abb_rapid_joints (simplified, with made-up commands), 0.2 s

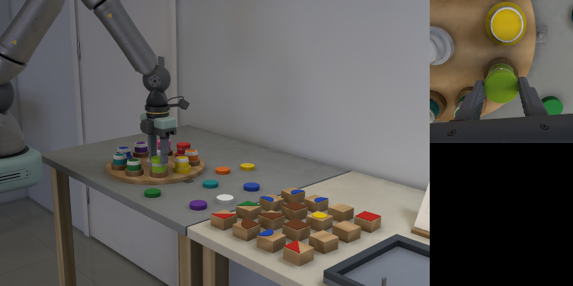R joints 29 29 -9 118 8 34 -43, 396 -263 69, 0 0 -100, 0 -100 0, 43. Torso joints 526. Camera -478 -1511 522, 63 73 -26, 75 -66 0
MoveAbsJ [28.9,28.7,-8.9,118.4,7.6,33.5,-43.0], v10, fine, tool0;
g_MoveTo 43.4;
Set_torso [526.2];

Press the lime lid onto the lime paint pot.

MoveAbsJ [29.2,29.9,-8.6,118.5,7.9,32.1,-43.3], v50, fine, tool0;
g_MoveTo 32.1;
